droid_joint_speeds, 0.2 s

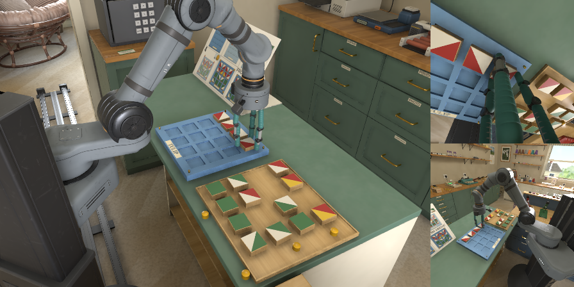R joints 51 -15 33 102 -14 53 -83, 459 -345 38, 0 0 -100, 53 -85 0, 55. Torso joints 732. Base. Camera -411 -568 671, 76 29 -58, 36 -93 0

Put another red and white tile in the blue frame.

[0.01, 0.00, 0.00, 0.01, 0.03, -0.02, -0.02, 0.46, 0.000, 0.000, 0.000, 0.00]
